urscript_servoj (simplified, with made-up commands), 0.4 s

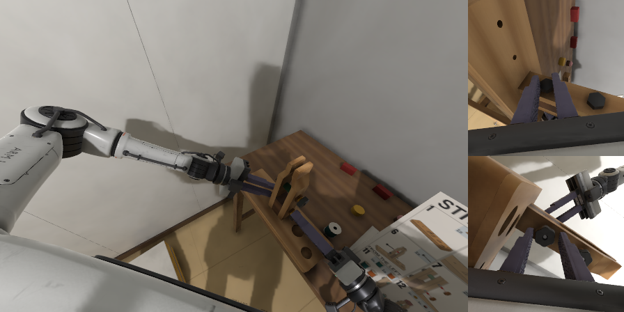R joints 53 60 -124 113 -100 -55 32, 383 -112 85, 69 72 -1, -30 30 91, 45. L joints 80 39 -119 100 22 11 153, 457 -27 83, 19 -88 -43, 36 -35 87, 22. Torso joints 393. Base. Head 15 47. Camera 147 21 562, 66 18 -73, 26 -97 0
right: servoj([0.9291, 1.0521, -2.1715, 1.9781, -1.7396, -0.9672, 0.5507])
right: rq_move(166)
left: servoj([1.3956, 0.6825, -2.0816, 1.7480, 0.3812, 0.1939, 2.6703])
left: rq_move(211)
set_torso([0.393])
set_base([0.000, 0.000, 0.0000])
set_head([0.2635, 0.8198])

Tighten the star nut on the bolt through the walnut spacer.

right: servoj([0.9192, 1.0521, -2.1615, 1.9741, -1.7438, -0.9644, 0.4377])
right: rq_move(170)
left: servoj([1.3996, 0.6802, -2.0853, 1.7469, 0.3812, 0.1949, 2.6730])
left: rq_move(255)
set_base([0.000, 0.000, 0.0004])
set_head([0.2618, 0.8197])
